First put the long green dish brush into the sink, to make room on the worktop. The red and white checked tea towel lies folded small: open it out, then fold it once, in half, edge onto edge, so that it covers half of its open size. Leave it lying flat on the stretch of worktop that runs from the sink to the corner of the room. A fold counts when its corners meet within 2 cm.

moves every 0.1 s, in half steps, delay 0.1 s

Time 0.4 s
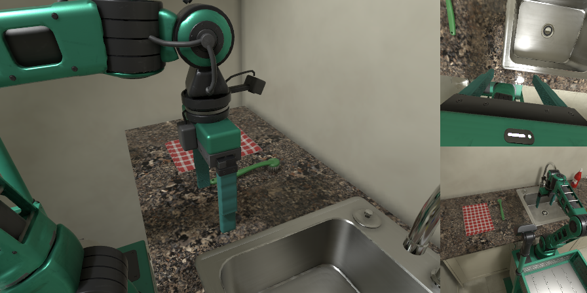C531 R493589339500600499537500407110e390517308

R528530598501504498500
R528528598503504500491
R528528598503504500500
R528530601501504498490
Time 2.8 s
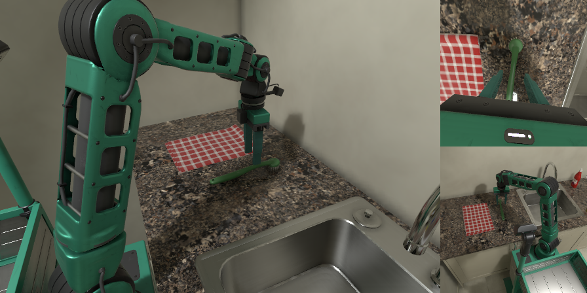C531 R519622424500600500527500404060e455516347

hold
hold
R497502500500500500493
R495526504500498500500
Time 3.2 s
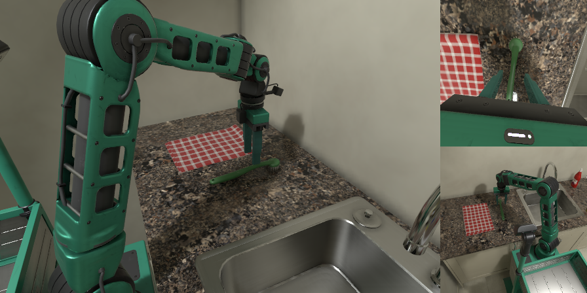C531 R519621424500600500527500404060e455516346

R492554504500496500500
R493558502500496500493
R496544502
R497542500500500500494
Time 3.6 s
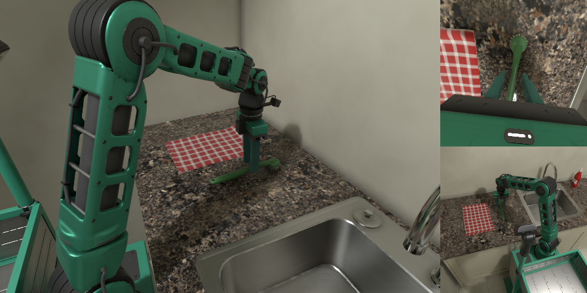C531 R518632424500600500529500404046e457517349

R498538499
R498522499
hold
hold
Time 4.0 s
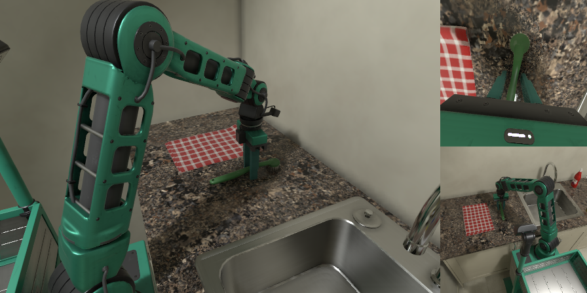C531 R518639425500600500529500404040e460518351

R498498499501500498493
hold
R496496499500500500493
hold
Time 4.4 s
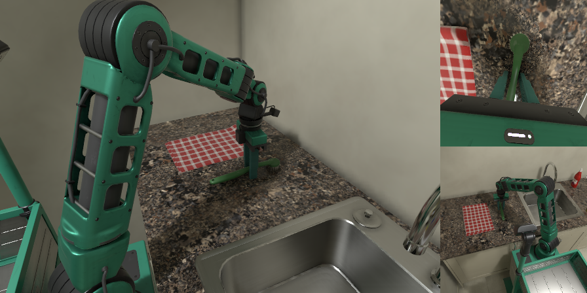C531 R518639425500600500529500404026e459518351

R498498499500500500493
hold
R498498499500500500493
hold
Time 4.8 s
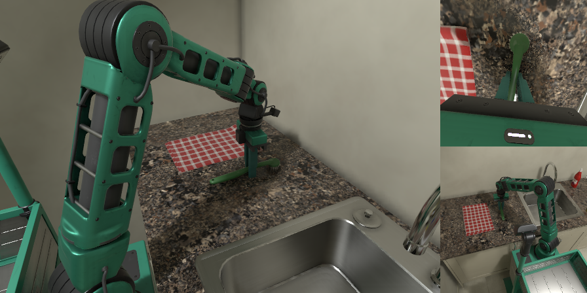C531 R518639424500600500529500404018e459518351

R497498500
hold
R497498500500500500493
R498498499500500500504
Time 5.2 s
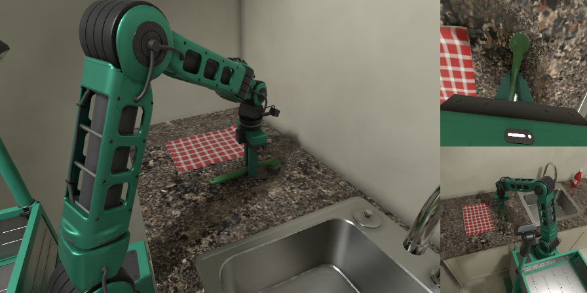C531 R518639425500600500529500404017e459518351

hold
hold
hold
hold
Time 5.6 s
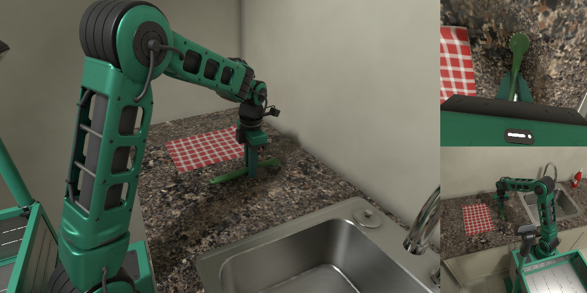C531 R518639425500600500529500404017e459518351

hold
R497464500
R497430498
R499420484
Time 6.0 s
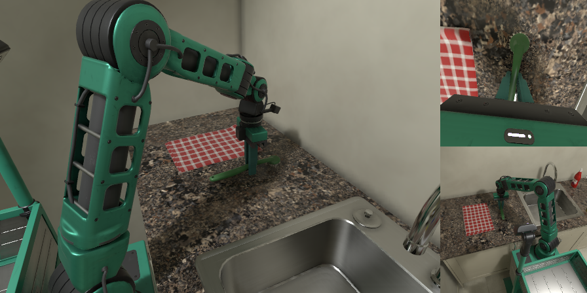C531 R518634425500600500529500404017e459518350

R506428466500502500500
R514450437500506500500
R522470410500512500500
R526488398500512500500
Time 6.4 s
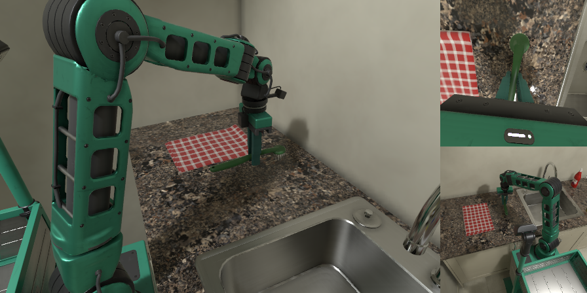C531 R520621414500600500526500403017e453514343

R523494396500512500500
R524498397500512500500
R525498393500512500500
R525498393497510500500
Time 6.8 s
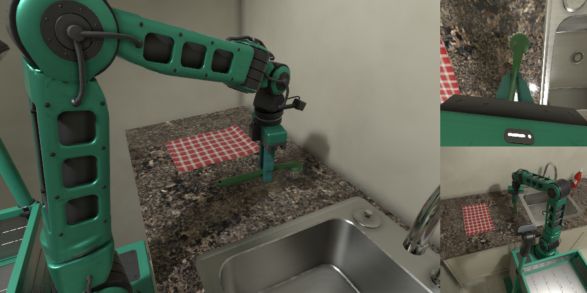C531 R526620392500600501517501401017e447511333

R524496394497510500500
R524498397498512499500
R524496394500512500500
R524498397500510500500
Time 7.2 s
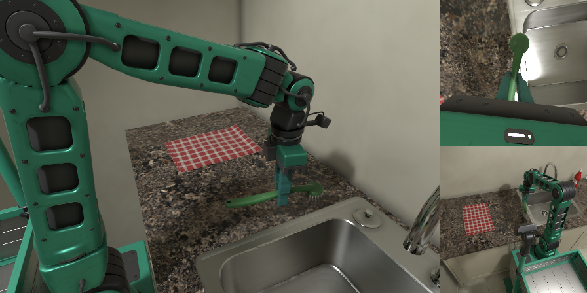C531 R532620369500600501509501400017e442510326

R527498394498512499500
R525498393498512499500
R524502397498510499500
R524522404498510499500
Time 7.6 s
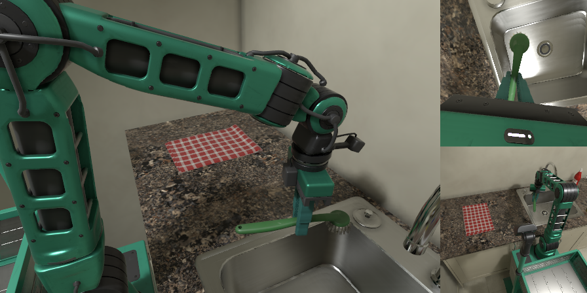C531 R538620346500600501500501400017e441510323

R519546421499510502500
R511574447
R504594475498502499500
R499602494
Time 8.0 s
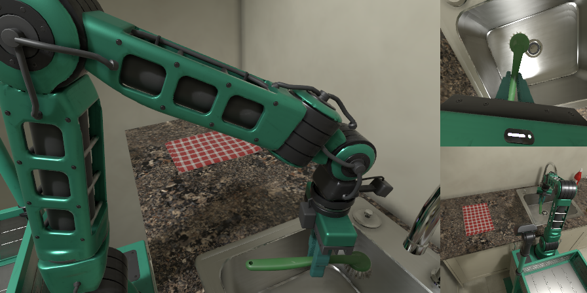C531 R541633331499600500495500400017e447511323

R498604499
R499604502
R499606502
R497602500
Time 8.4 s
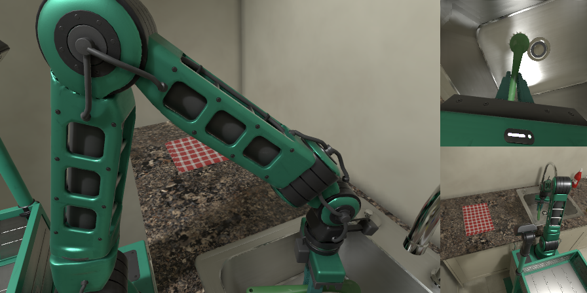C531 R542657331499600500495500400017e461514326

R498600499
R498572499
R497548500
R497536500
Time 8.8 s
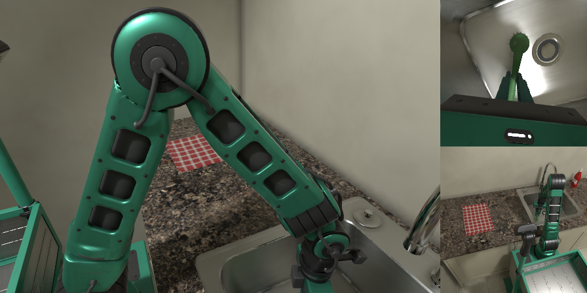C531 R541676331500600500495500400017e477520330

R498534499
R498520499
hold
hold
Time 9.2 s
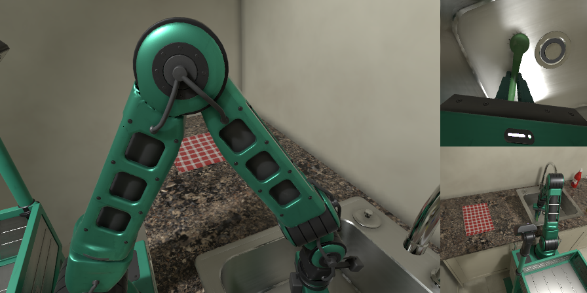C531 R542681331500600500495500400017e482523331

R498504499500500500528
hold
hold
hold
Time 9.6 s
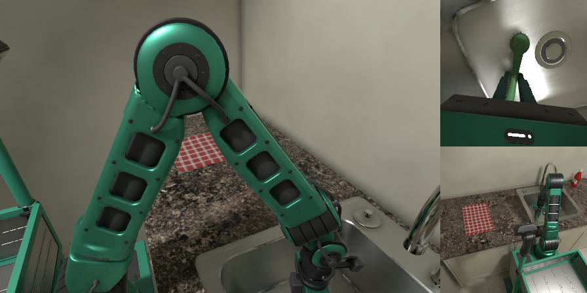C531 R542681332500600500496500400038e482523331

hold
hold
R499478492
R499432492
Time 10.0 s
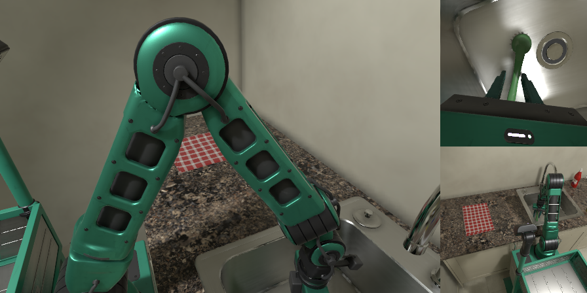C531 R541681332500600500495500400045e482523331

R497394498
R498388499
R498388499
R498388499
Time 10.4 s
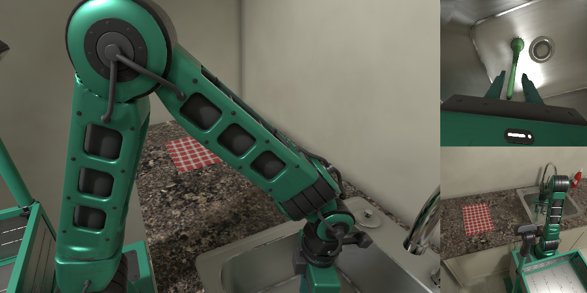C531 R542660331500600500495500400045e467516328

R497386500
R498390499
R495394506500498500500
R488400521500496500500
